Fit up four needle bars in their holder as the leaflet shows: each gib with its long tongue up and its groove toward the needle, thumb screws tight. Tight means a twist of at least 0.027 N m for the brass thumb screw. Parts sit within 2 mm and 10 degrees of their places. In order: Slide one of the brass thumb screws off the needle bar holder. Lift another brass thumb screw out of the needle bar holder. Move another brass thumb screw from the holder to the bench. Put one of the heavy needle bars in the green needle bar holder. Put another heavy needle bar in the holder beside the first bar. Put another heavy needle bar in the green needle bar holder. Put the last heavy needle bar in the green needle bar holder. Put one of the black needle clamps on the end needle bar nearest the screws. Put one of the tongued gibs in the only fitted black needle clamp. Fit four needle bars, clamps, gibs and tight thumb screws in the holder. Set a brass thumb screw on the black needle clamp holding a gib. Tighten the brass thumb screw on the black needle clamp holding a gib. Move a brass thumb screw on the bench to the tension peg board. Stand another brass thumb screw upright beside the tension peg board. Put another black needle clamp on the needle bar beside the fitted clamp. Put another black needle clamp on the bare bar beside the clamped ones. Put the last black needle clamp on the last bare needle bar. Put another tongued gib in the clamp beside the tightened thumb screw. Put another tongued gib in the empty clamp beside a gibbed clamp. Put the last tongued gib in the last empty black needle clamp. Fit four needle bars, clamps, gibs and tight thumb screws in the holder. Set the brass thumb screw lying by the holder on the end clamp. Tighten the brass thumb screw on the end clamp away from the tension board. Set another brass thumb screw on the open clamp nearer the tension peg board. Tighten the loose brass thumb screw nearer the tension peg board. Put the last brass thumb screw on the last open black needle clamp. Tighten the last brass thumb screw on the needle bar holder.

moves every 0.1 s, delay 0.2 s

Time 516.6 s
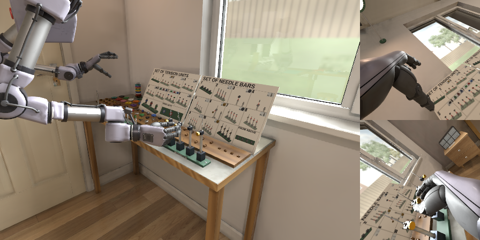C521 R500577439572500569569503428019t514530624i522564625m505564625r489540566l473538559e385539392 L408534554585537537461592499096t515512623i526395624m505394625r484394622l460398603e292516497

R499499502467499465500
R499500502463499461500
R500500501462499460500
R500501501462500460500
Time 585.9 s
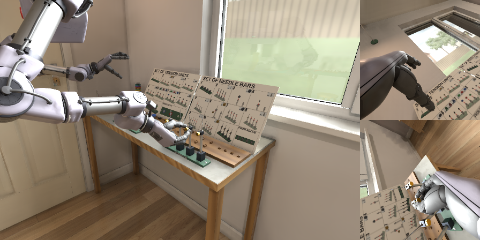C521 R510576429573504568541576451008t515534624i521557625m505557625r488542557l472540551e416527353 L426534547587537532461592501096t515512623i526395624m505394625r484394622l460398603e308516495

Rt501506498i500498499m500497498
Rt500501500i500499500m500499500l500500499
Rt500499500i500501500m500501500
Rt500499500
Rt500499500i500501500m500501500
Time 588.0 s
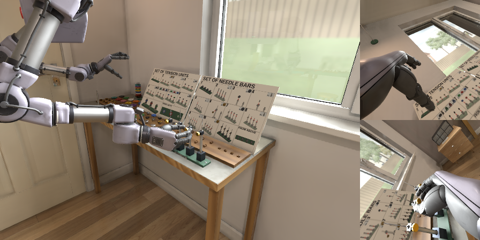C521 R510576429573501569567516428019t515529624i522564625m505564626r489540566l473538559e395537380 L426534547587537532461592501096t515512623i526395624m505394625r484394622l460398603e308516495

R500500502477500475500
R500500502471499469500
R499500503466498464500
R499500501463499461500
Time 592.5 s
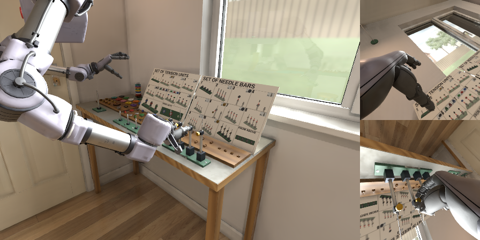C521 R510577429571500570445563555008t515535624i521558625m505557625r488541558l473539553e426524348 L426534546587537532461592501096t515512623i526395624m505394625r484394622l460398603e308516495

R500501501538500539500t501508498r500501499l500501499
R499500502539500540500r500501499l500501499
R499500502539500539500t501507498i500497499m500496498
R499500502539500540500t501506498
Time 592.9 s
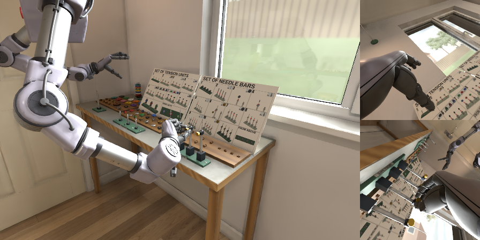C521 R510577429571500570430487570007t515535624i521558625m505557625r488542556l472540551e428535360 L426534547587537532461592501096t515512623i526395624m505394625r484394622l460398603e308516495

R500500502538500540500t501505498i500498499
R500500502538500539500r500500501l500500501
R499500501539500540500t501506498
R499500502540500541500t501509498i500497499
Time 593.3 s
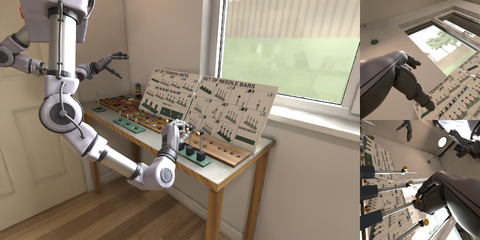C521 R510577430571500570458420543008t515534624i521558625m505557625r488543556l472540551e428544377 L426534547587537532461592501096t515512623i526395624m505394625r484394622l460398603e308516495

R499500501540500541500t501510497i500496499m500495498
R499500501539501540500r500500499l500500499
R499499500539501541500i500495499
R499499500539500541500
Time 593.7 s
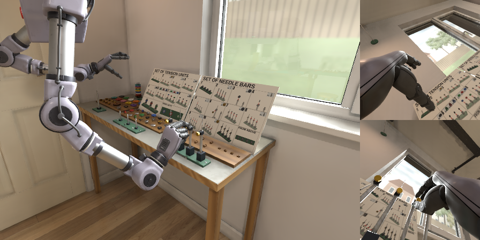C521 R510577430571499571511401488007t515535624i521558625m505557625r488543557l472540552e421548388 L426534547587537532461592501096t515512623i526395624m505394625r484394622l460398603e308516495

R500499500539500541500t500508498
R500499500538500539500
R500500499537501539500t501507498i500497498m500496498
R500500499531500533500t501507498i500498499
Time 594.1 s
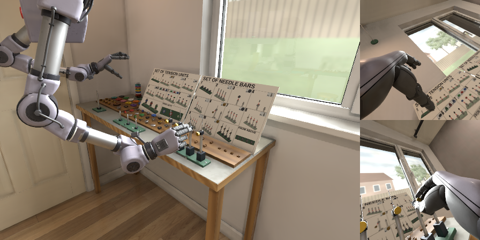C521 R510576430571499570558444441007t515535624i521558625m505557625r488543556l472540551e404545393 L426534547587537532461592501096t515512623i526395624m505394625r484394622l460398603e308516495

R500499500524499525500t501506498
R500499500519500520500t501507498r500500501
R500499500517500518500i500496499
R500499500517499518500t501508498
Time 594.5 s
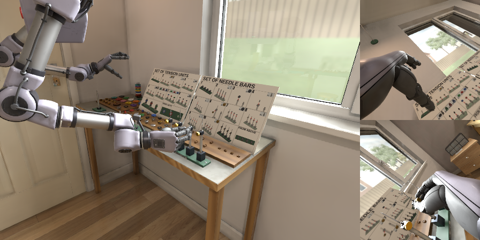C521 R510576429572499570570501428008t515534624i521558625m505557625r488543556l472540551e393540389 L426534547587537532461592501096t515512623i526395624m505394625r484394622l460398603e308516495

R500500500519499520500
R501501499520499521500r500500499
R501501500521499522500
R501500499520499522500
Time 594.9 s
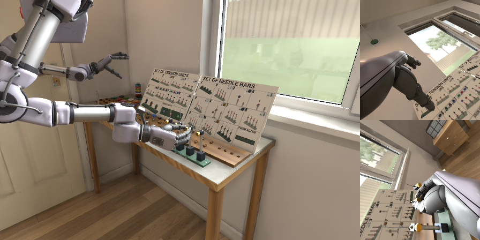C521 R510576430572499569565538434008t515535624i521558625m505557625r488543556l472540551e398535373 L426534547587537532461592501096t515512623i526395624m505394625r484394622l460398603e308516495

R500501498519499522500t501506498i500497499
R501501498516499518500m500496499
Rr500500501
Rt501507498
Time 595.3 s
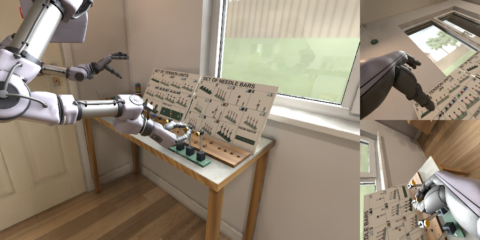C521 R510576430572500570548573451008t515535624i521558625m505557625r488543556l472540551e411529356 L426534546587537532461592501096t515512623i526395624m505394625r484394622l460398603e307516495

hold
hold
hold
hold
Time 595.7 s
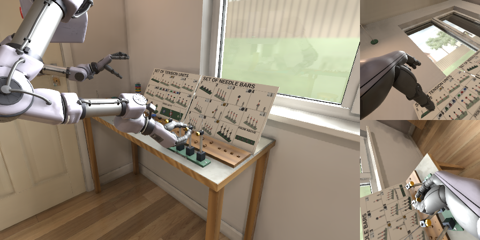C521 R510576429571500570545576454008t515534624i521558625m505557626r488543556l472540551e416527352 L426534547587537532461592501096t515512623i526395624m505394625r484394622l460398603e308516495

Rt501504499i500498499m500498499
Rt500501500i500499500m500499500
Rt500499500i500501500m500501500
hold
Rt500499500i500501500m500501500
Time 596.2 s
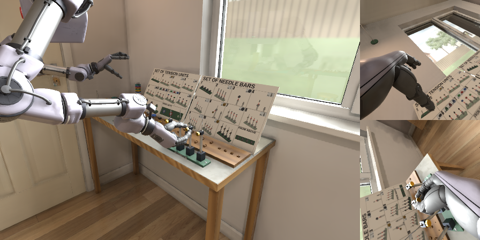C521 R510576429571500570545576454009t515534624i521558625m505557626r488543556l472540551e416527352 L426534547587537532461592501096t515512623i526395624m505394625r484394622l460398603e308516495

Rt500499500i500501500m500501500
Rt500496500i500504500m500504500
Rt500497500
Rt500499500
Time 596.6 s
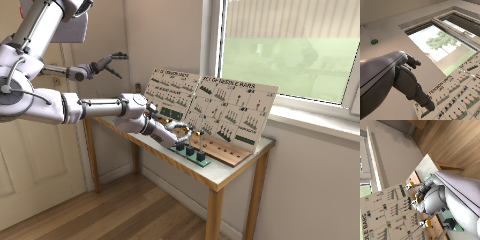C521 R510576429571500570545576454012t515532624i522559625m505559626r488543556l472540551e416527352 L426534547587537532461592501096t515512623i526395624m505394625r484394622l460398603e308516495

Rm500503500r500499504l500498503
R500500500498500498500t501500500i500501500r500498506l500499504
R500500500491500491500t500499500r500498507l500499504
R499500500484500484500i500501500r500499505l500499505
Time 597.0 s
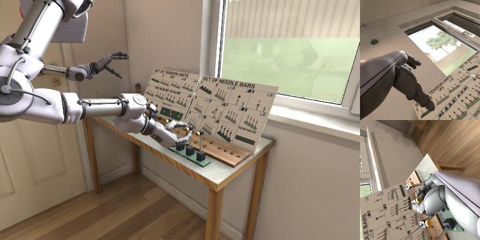C521 R510576429571500570545576454018t515530624i522563625m505563626r488542557l472540551e416527352 L426534547587537532461592501096t515512623i526395624m505394625r484394622l460398603e308516495

R498500501480500479500r500499503
R499500500479500478500r500500502l500499504
R500499500479501478500
R500500500480501478500
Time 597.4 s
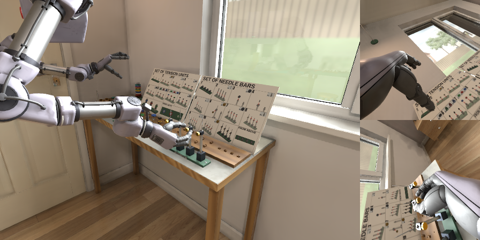C521 R510576429571500570559555441020t515529624i522564625m505564626r489540565l473538557e407531361 L426534547587537532461592501096t515512623i526395624m505394625r484394622l460398603e308516495

R499500501482501481500
R499500501482501482500
R500500500483501482500
R499500501482501480500
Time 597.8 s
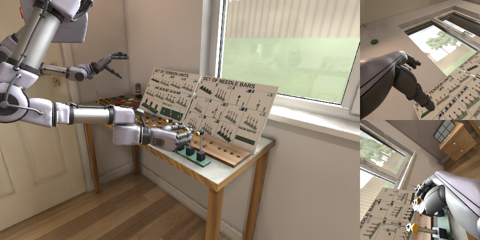C521 R510576429571500571570517430020t515529624i522564625m505564626r489540566l473538560e395537379 L426534547587537532461592501096t515512623i526395624m505394625r484394622l460398603e308516495

R499499502475501473500
R499499502469500467500
R499500502464500462500
R500501502463500460500
